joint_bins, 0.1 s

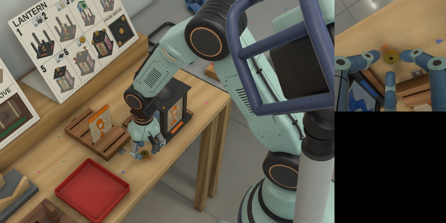R joints 10 22 121 3 27 -27, 381 -70 37, 0 0 -100, 97 25 0, 37, tips 0 -26 146, 23 14 147, -23 14 147. Torso joints 235. Base. Camera 59 656 1099, 22 -63 -74, -94 -33 0

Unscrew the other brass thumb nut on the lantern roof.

129 119 126 128 140 145 67 128 128 128 128 128 128 128 128 128 128 128 128 128
